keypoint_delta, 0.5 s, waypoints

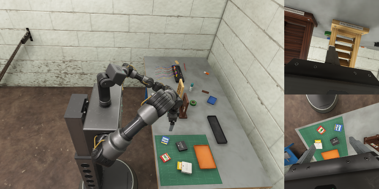R 246 1024 803, 0 100 0, -1 0 100, 110. L 390 1234 1293, 90 43 2, -3 1 100, 0. Base. Camera 1331, 4 69 72, 100 -6 0

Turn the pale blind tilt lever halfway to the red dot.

R501500500 L503497501502496506503496497 B500500500
